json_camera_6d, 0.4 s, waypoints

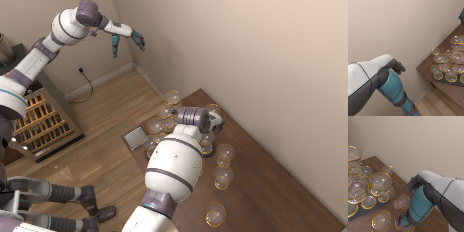R 136 82 954, 2 65 76, 72 -53 44, 82, tips 21 6 153, 30 108 154, 6 108 154. L -228 -327 1143, 11 57 81, -95 29 -8, 119, tips 21 13 152, 30 -130 154, 6 -130 154. Camera 1123, -11 -57 -81
{"right": {"position": [0.136, 0.082, 0.954], "rotation": [-0.689, -0.543, 0.481, 0.725, -0.534, 0.435], "gripper": 0.082, "thumb": [0.021, 0.006, 0.153], "index": [0.030, 0.108, 0.154], "middle": [0.006, 0.108, 0.154]}, "left": {"position": [-0.228, -0.327, 1.143], "rotation": [0.288, 0.764, -0.577, -0.952, 0.295, -0.085], "gripper": 0.119, "thumb": [0.021, 0.013, 0.152], "index": [0.030, -0.130, 0.154], "middle": [0.006, -0.130, 0.154]}}

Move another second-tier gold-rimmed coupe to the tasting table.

{"right": {"position": [0.015, 0.009, 1.014], "rotation": [-0.866, -0.342, 0.365, 0.488, -0.734, 0.472], "gripper": 0.113, "thumb": [0.021, -0.009, 0.153], "index": [0.030, 0.123, 0.155], "middle": [0.006, 0.124, 0.154]}, "left": {"position": [-0.227, -0.327, 1.143], "rotation": [0.288, 0.765, -0.576, -0.952, 0.295, -0.084], "gripper": 0.119, "thumb": [0.021, 0.013, 0.152], "index": [0.030, -0.130, 0.154], "middle": [0.006, -0.130, 0.154]}}
